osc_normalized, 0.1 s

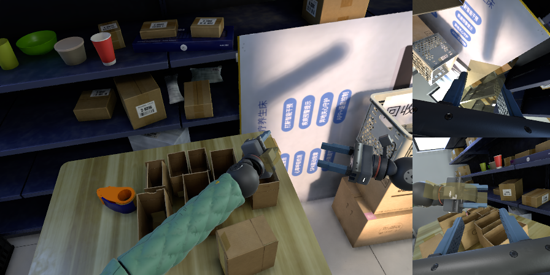R 626 299 340, 26 97 0, 97 -26 0, 61. L 674 447 335, 91 -36 -22, 37 44 82, 47. Camera 25 492 979, 70 17 -69, 15 -99 -9

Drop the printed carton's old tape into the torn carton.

[-0.016, -0.055, 0.001, 0.000, 0.000, 0.000, -0.11, -0.009, 0.019, 0.005, 0.040, 0.034, -0.031, 0.32]
